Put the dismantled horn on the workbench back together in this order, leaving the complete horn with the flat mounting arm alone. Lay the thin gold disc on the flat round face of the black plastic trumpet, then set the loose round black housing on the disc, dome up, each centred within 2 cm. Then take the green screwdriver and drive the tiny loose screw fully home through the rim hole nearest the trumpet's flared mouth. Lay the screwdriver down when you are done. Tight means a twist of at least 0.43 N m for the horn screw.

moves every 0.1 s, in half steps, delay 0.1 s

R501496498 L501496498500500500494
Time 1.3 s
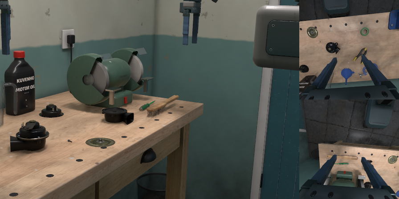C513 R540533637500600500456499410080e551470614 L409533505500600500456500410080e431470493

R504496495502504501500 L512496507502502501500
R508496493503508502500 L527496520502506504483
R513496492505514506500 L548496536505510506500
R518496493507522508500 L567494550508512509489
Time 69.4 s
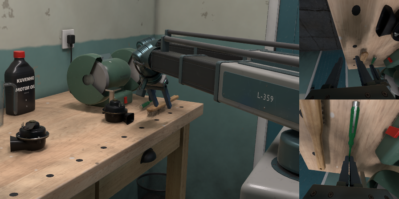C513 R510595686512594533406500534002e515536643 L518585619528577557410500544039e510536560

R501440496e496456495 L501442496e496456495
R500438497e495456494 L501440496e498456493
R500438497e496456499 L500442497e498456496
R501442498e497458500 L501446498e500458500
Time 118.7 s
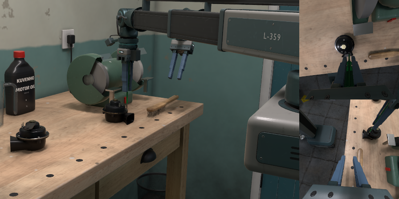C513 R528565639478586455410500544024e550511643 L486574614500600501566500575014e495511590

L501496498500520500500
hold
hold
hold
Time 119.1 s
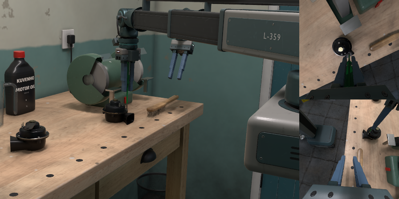C513 R527565639478586455410500544024e550511643 L486574614500600500577500563014e495511590

R500492497 L500492497
R500490497 L500488497
R501490498
R502492497
hold
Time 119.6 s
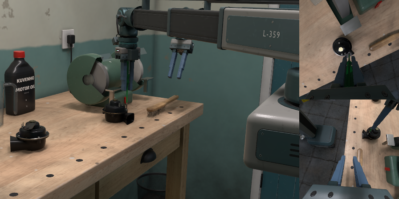C513 R527565639478587455410500544024e550510643 L486573614500600500577500563014e495510590

hold
L501494498500452500500
L500494497499402502500
L500496497499384502500
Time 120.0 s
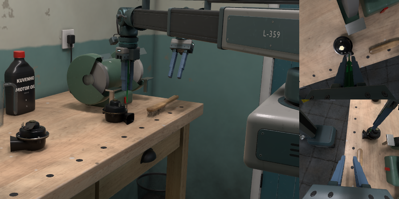C513 R527564639478586455410500544024e550510643 L485573614500600500550500587014e495510590

L500496497502382501500
L501496496502384501500
L499496494500384500500
L499496494500382500500
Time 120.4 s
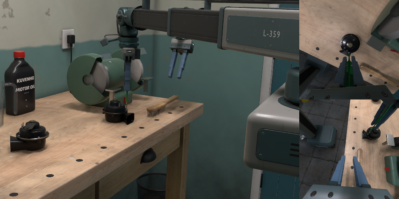C513 R527564639478586455410500544024e550510643 L485573613500600500475500597014e496510590

L501496496500382500500
L502496497500384500500
L501496496500384500500
L501496496499382502500
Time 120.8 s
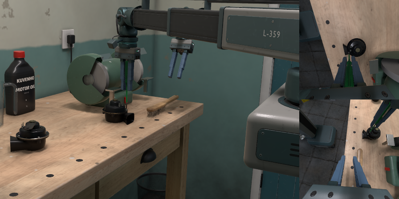C513 R527564639478586455410500544024e550510643 L485573613500600500405500531014e495510590

L502496497500382503500
L504496498502384501500
L502496497500384500500
L502496497500382500500
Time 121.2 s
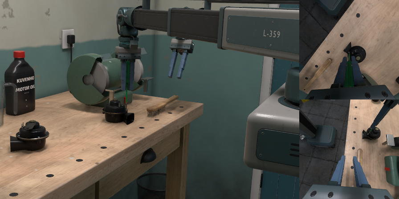C513 R527564639478586455410500544024e550510643 L486573613500600499416500445014e495510590

L502496497502382501500
L502496497502384501500
L501496498500384500500
L503496500500382500500
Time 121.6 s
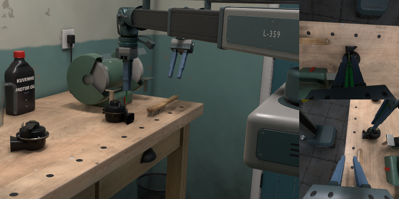C513 R527564639478586455410500544024e550510643 L486573613500600500490500400014e496510590

L503496500502382501500
L501496498502384501500
L501496498502384501500
L500496500500382500500
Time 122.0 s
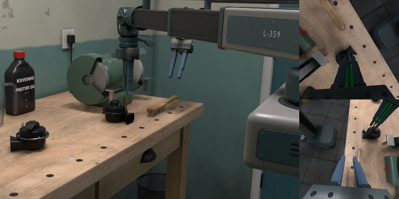C513 R527564639478586455410500544024e550510643 L486573613500600500563500422014e496510590

L500496500500382500500
L498496499502384501500
L500496497502392501500
L501496498500432500500
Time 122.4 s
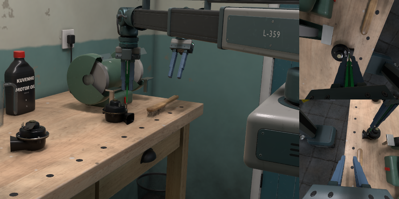C513 R527564639478586455410500544024e550510643 L486573614500600501600500509014e496510590

L501496498500476500500
hold
hold
hold
R500500497 L501500496
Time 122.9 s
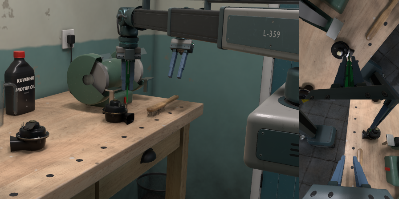C513 R527564639478586455410500544024e550510643 L486573614500600500598500519014e496510590

R500506497 L501506496
R502506497 L501506498
R502500497
hold
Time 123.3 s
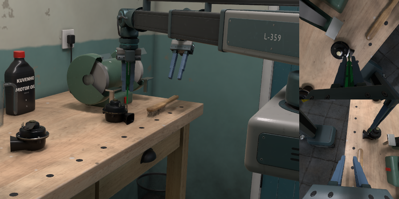C513 R528565638478587455410500544024e550511643 L486574613500600501598500519014e496511590

hold
hold
L498500499500550500500
L500500497498600499500
L500500497498616499500
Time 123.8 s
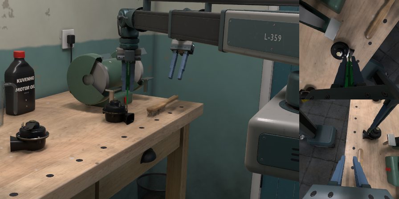C513 R528565638478586455410500544024e550511643 L486574613499600501600501494014e496511590

R497500500 L500500497498618499500
L500500497498618499500
L500500497498618499500
L500500497497618498500
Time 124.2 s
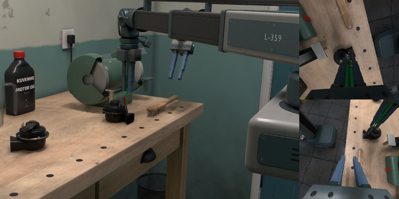C513 R528565638478586455410500544024e550511643 L486574613499600501559501419014e496511590

L500500497497618498500
L500500497498620496500
L498500496498620496500
L500500497497620498500
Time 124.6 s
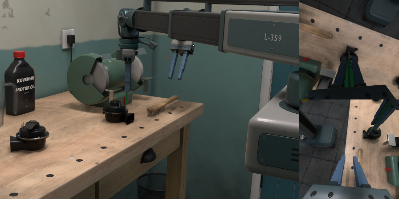C513 R528565638478586455410500544024e550511643 L486574613500600501474501403014e496511590

L498500499497620498500
L497500500498620499500
L497500500500464500500
L499500502
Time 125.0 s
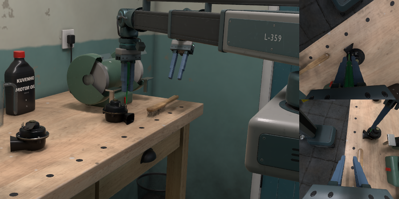C513 R528565638478586455410500544024e550511643 L486574612500600500414500449014e495511590

hold
hold
hold
L497500500500524500500
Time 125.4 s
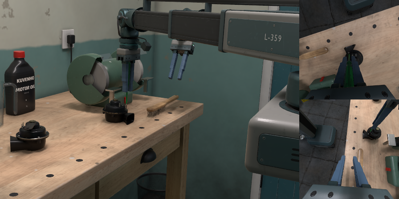C513 R528565638478586455410500544024e550511643 L486574613500600500438500421014e496511590

L497500500500546500500
L497500500500556500500
L497500500500558500500
L497500500501558498500
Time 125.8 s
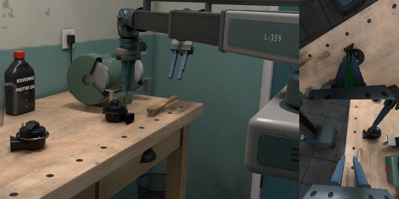C513 R528565638478586455410500544024e550511643 L486574613499600500417500445014e496511590

L496500502501554498500
L496500502500534500500
L499500502500514500500
hold
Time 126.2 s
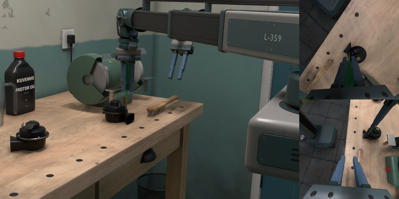C513 R528565638478586455410500544024e550511643 L486574613500600501404500471014e495511589

hold
L499500502500524500500
L498500503498542499500
L496500502498548499500
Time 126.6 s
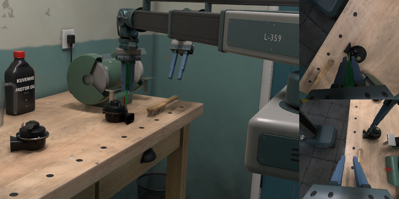C513 R528565638478586455410500544024e550511643 L486574613500600501402500481014e495511590

L497500500501546498500
L499500502501530498500
L499500502500514500500
hold
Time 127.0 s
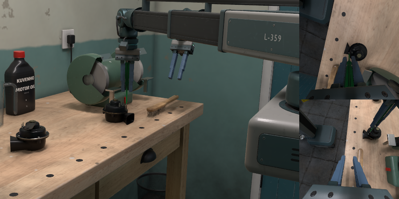C513 R528565638478586455410500544024e550511643 L486574613500600500400500505014e495511590

hold
L499500502500518500500
L499500502500530500500
L499500502501522498500
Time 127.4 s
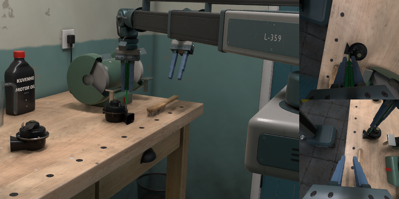C513 R528565638478586455410500544024e550511643 L486574613500600500401500513014e495511590

L499500502501510498500
hold
hold
L499500502500468500500
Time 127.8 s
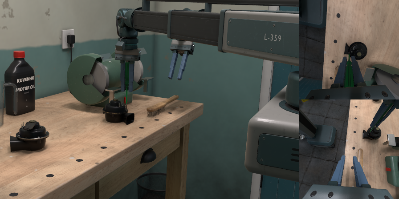C513 R528565638478586455410500544024e550511643 L486574613500600500402500518014e495511590

L499500502500432500500
L500500500500418500500
L500500500500416500500
L500500500500414500500
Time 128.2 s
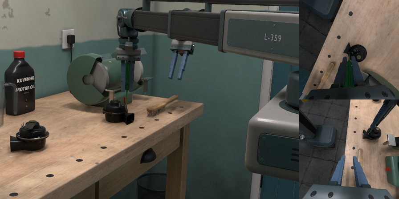C513 R528565638478586455410500544024e550511643 L486574613500600500405500469014e496511590

L500500500500420500500
L498500499500450500500
L497500500
hold
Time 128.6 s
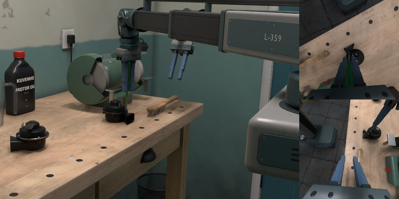C513 R528566638478586455410500544024e550511643 L486574613499600501428500430014e496511590

hold
R497494500 L497496500
R497482500e500482500 L497482500e498482499
R498462499e500466500 L498462499e498466499
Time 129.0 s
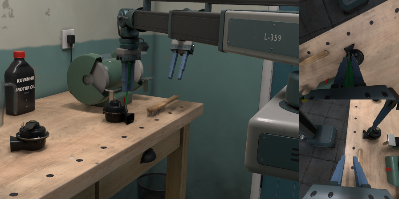C513 R528565638478586455410500544024e550511643 L486574613500600500429500430014e496511590

R504448495e502456501 L502448494e498456499
R504446495e502454501 L502446494e498454499
R502456497e500462500 L501456498e499462502
R500474497e499478502 L501474498e499478502
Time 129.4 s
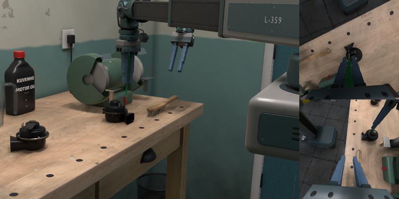C513 R527556639478586455410500544024e550500643 L486564613500600500428500430014e496500590

hold
hold
hold
hold
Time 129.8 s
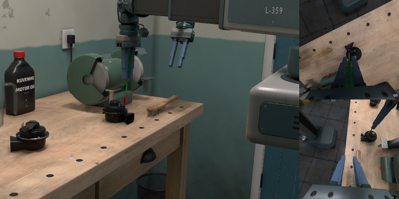C513 R527554639478586455410500544024e550500643 L486563613500600500428500430014e496500590

L507496498504506501500
L513496500510516500500
L522494501516524502500
L528492503520530503500
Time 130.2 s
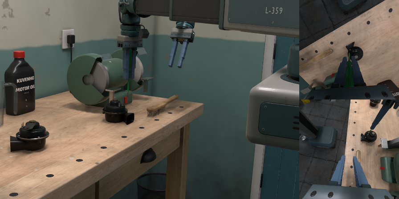C513 R527554639478586455410500544024e550500643 L487563613499600505423503436014e497500588

L532490504520534503500
L532488504520536503500
L532488504522534504500
L533486502522534504500
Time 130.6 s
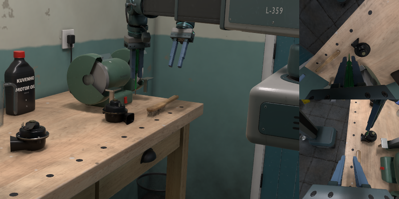C513 R527554639478586455410500544024e550500643 L495561615501597523408509462014e504500577

L533484502520534503500
L533482502520534503500
L532480501522534504500
L532478501522534504500
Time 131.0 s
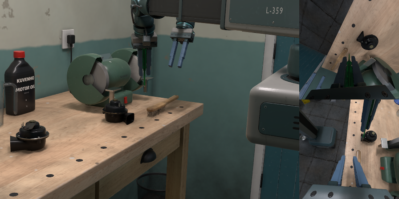C513 R527554639478586455410500544024e550500643 L502558616506593537401510489014e508500569

L533478502520534503500
L533478502520534503500
L534476501520534503500
L534474501522534501500
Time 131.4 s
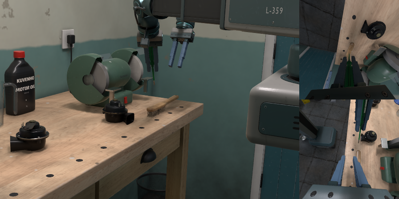C513 R527554639478586455410500544024e550500643 L508555617513587547401508513014e510500565

L534474501522534501500
L533474499520534503500
L527478497518528503500
L522482501512520501500
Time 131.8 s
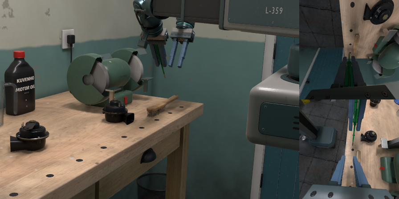C513 R527554639478586455410500544024e550500643 L516549617526579556409501540014e510500559

L520488520507510500500
L524494538
L525496543
L522496541
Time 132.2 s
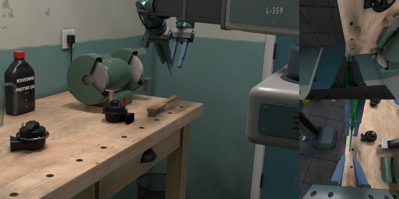C513 R527554639478586455410500544024e550500643 L521549625528577557410500544014e513500566

L519496534
L517496530
L515496524
L509496514
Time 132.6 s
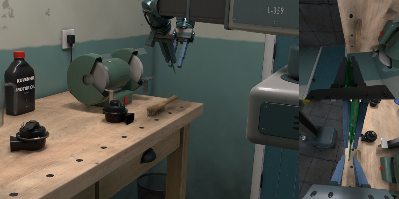C513 R527554639478586455410500544024e550500643 L524549632528577557410500544014e515500572

L505496506
hold
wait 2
R502496497500500500476
hold
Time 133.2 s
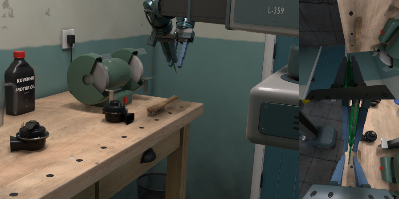C513 R527554639478586455410500544024e550500643 L525549633528577557410500544014e516500574

hold
hold
hold
hold
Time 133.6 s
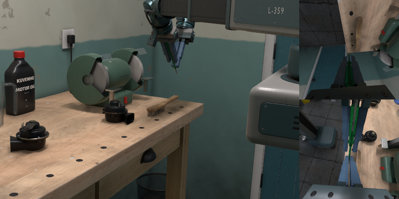C513 R527554639478587455410500544002e550500643 L525549633528577557410500545014e516500574

hold
hold
L500496497500500500520
hold
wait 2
